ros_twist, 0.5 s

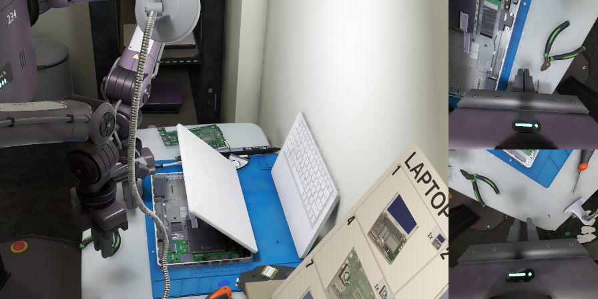R 369 -180 119, 0 0 -100, 82 -58 0, 14. L 344 37 39, 8 -11 -99, -82 -58 0, 1. Base. Camera 718 -893 916, -14 79 -59, 98 21 4

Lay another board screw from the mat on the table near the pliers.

right_twist: {linear: {x: 0.000, y: 0.000, z: 0.000}, angular: {x: 0.00, y: 0.00, z: 0.00}}
right_gripper: {position: 0.014}
left_twist: {linear: {x: -0.003, y: -0.001, z: -0.011}, angular: {x: 0.01, y: -0.01, z: -0.02}}
left_gripper: {position: 0.003}
cmd_vel: {linear: {x: 0.000, y: 0.000}, angular: {z: 0.000}}
